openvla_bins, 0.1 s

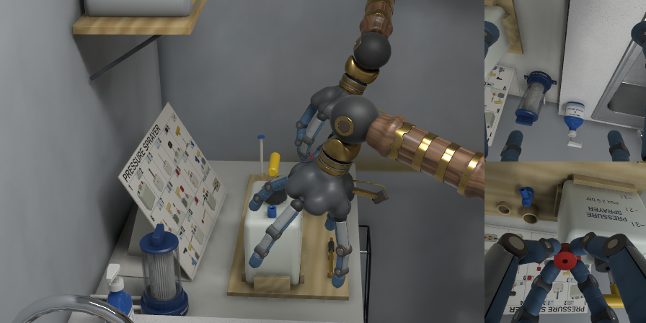R 160 -11 1877, -45 83 34, -56 3 -83, 23, tips 0 -21 179, 21 0 179, 0 22 179, -22 0 179. L 100 147 1504, -31 77 56, 67 59 -45, 195, tips 0 110 179, 110 0 179, 0 -110 179, -110 0 179. Base. Camera 1084, -3 -89 -45

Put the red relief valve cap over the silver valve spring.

118 118 120 129 133 121 11 128 128 128 128 128 128 128 128 128 128 128 128 128 128 128 128 128 128 255 128 128 128 128 128 128 128 128 128 128 128 128 128 128 128
